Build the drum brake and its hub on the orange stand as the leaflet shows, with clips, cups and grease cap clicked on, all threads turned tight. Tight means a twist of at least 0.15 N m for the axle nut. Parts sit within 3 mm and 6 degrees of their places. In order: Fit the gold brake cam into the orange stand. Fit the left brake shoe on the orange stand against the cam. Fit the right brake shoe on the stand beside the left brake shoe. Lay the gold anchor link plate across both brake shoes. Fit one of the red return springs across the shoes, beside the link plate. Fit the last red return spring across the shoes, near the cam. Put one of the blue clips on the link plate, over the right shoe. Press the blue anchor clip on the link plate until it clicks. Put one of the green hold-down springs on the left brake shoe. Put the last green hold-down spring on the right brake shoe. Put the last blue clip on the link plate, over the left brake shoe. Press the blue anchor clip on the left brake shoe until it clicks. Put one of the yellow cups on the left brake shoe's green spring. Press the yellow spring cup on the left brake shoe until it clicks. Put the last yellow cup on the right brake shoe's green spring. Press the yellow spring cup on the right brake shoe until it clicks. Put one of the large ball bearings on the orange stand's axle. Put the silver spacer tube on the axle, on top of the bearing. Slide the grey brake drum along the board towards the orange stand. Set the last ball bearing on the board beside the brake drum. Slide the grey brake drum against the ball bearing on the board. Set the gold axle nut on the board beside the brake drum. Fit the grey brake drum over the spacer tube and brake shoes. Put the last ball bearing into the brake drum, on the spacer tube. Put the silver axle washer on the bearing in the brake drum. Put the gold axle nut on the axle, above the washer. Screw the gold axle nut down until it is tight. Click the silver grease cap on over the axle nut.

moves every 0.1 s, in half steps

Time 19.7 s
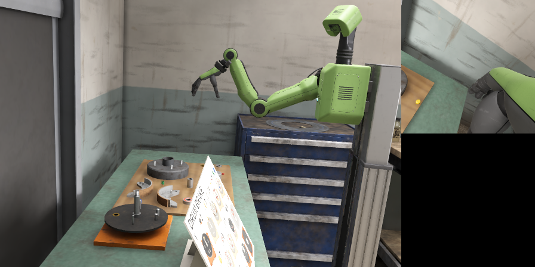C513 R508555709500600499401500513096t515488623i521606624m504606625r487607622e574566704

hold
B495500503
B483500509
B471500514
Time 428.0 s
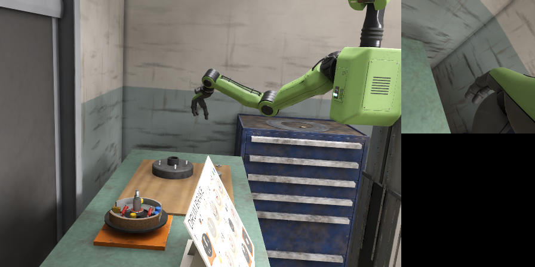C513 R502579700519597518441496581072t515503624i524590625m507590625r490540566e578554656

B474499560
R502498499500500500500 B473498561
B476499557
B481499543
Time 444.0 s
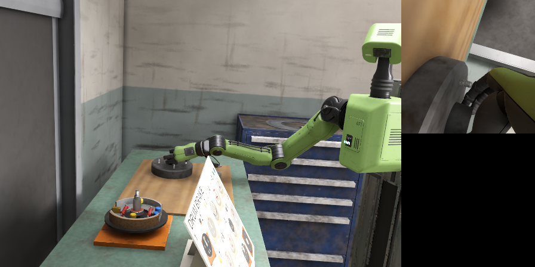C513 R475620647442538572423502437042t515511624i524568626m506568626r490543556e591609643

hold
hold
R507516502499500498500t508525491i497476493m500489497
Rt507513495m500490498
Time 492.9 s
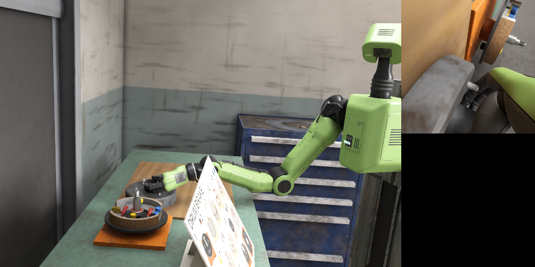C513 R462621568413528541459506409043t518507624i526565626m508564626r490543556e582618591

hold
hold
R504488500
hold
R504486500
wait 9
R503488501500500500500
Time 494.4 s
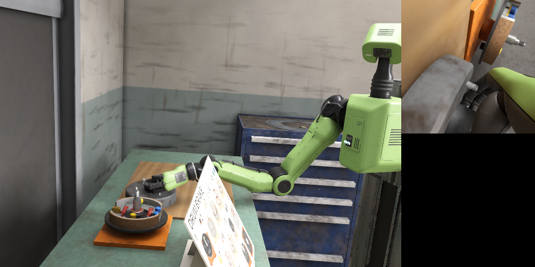C513 R462621568413528541459506409043t517507624i526565626m508564626r490543556e582618590

hold
hold
R504488500501500502500
R504486500498500501500
hold
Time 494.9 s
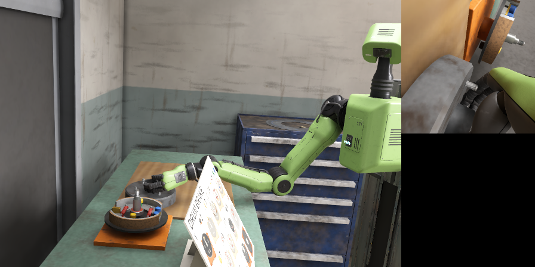C513 R462621568413529541458505409043t517507624i526565626m508564626r490543556e581618590

hold
R505486502501500502500
hold
R504488500
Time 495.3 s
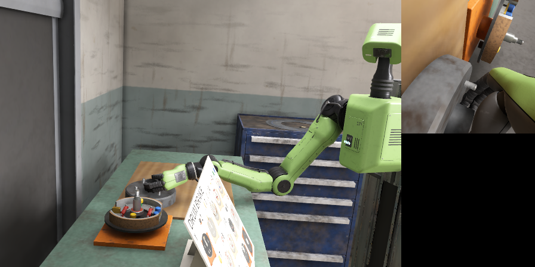C513 R462621569414529541458504409043t517507624i526565626m508564626r490543556e581618591

hold
hold
hold
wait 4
R504490500501500502500i495480492
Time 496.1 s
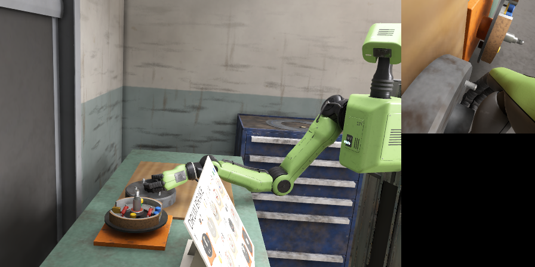C513 R462621568414529541458504409043t517507624i526565626m508564626r490543556e581618591

R504492500499500503500
R504496500499500503500
R503496501497500503500
R503496501497500503500
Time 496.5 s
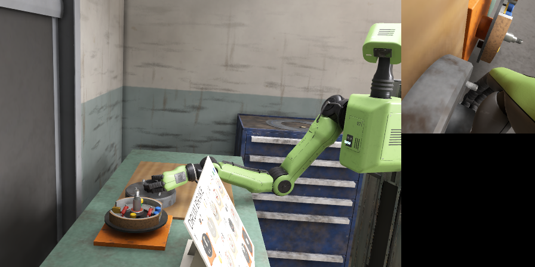C513 R462621568413528541458501409043t515507624i524565626m508564626r490543556e582618591

R503498501497500503500
R502500499
R502500499t498531495i498485495m498484493
R502500499500500500500t499511500i499495499m499494498
Rt501499500i500501500m500501500
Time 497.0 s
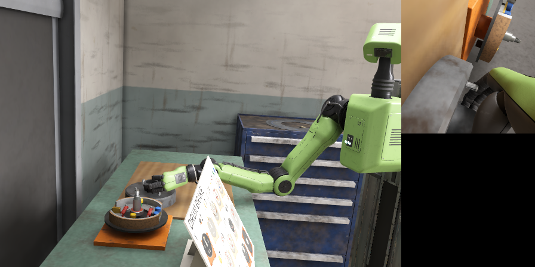C513 R462621568413528540458499409044t514506624i525565626m508565626r490543556e582619591

Rt501498500i500502500m500502500
Rt500498500i500503500m500503500
Rt500497500i500504500m500504500
Rt500494500i499517500m500518499r500498504
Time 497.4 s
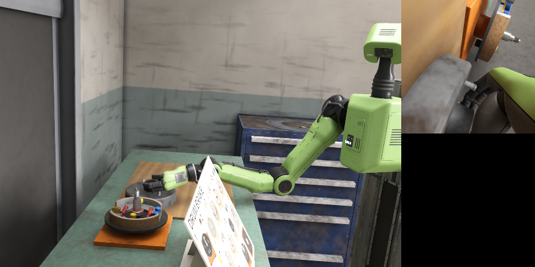C513 R462621568413527540458499409051t515503624i524569626m508568627r490543556e582619591

Ri499519500m499520499r500497506
Rt500500499r500498508
Rt500505500m499505499
R500502500t500507500r500500504
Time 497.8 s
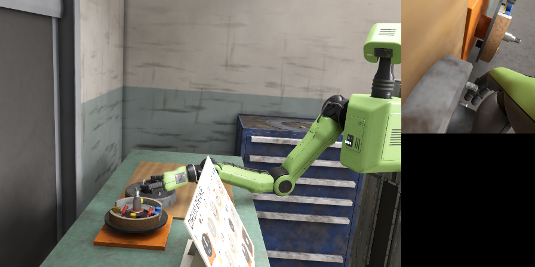C513 R462622568413528541458499409071t515501624i523587626m507588626r490541564e582619591

Rm499500500
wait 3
Rt500502501
R500498500
hold
R500498500t500503500
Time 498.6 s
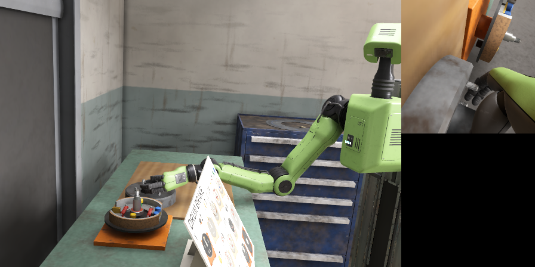C513 R462622569413528541457499409067t515505625i523587626m506588626r490540566e582619591

R500494500
hold
R499494498
hold
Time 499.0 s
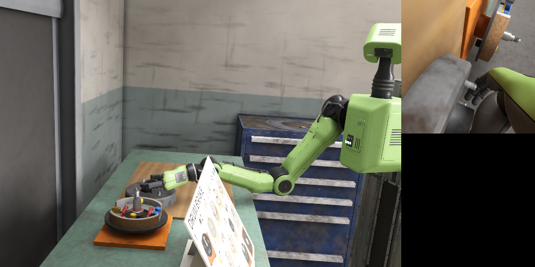C513 R462621569413528541457499410067t515506625i523587626m506588626r490540566e582619591

hold
Rt500503500
R502496499t500498500i500504500m500504500
R502474499
R499454498t500497499
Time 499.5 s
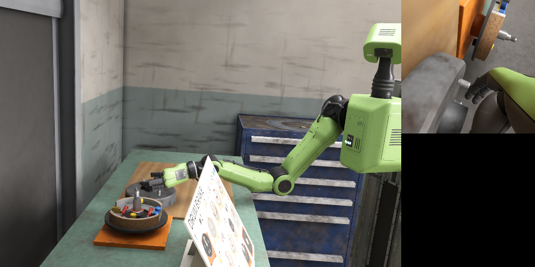C513 R462618568413528541457499410071t515504625i524590626m506591626r490540566e582618591

R500464500
R501488502t500498500
R499500503500500500500
R498500501
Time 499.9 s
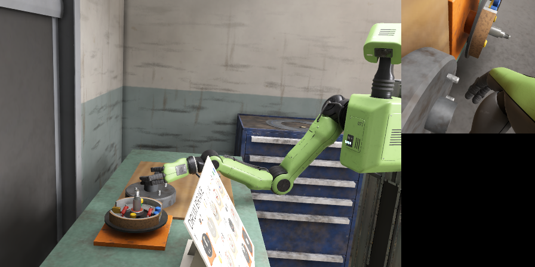C513 R462614568413528541457499410075t515502624i524591626m506591626r490540566e581618591

R500498500
R500490500e500490500
R500478500e500476500
R500462500e500464500
